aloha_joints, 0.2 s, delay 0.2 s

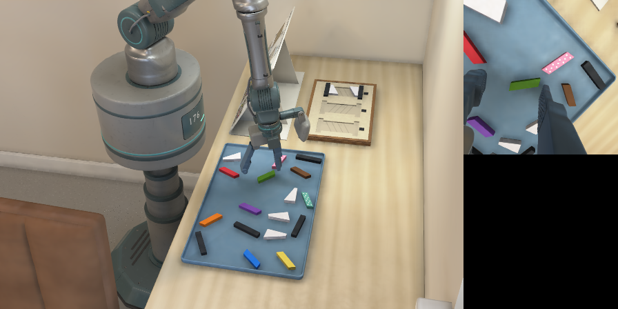R joints 12 46 126 53 6 -7, 459 -71 829, 9 7 -99, 84 53 11, 85. Torso joints 263. Base. Camera 958 -1368 1992, -35 70 -63, 91 41 -5
[0.213, 0.806, 2.192, 0.930, 0.108, -0.128, 0.94, 0.263, 0.000, 0.000, 0.000]

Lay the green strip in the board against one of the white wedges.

[0.215, 0.853, 2.173, 1.159, 0.095, -0.361, 0.69, 0.263, 0.000, 0.000, 0.000]
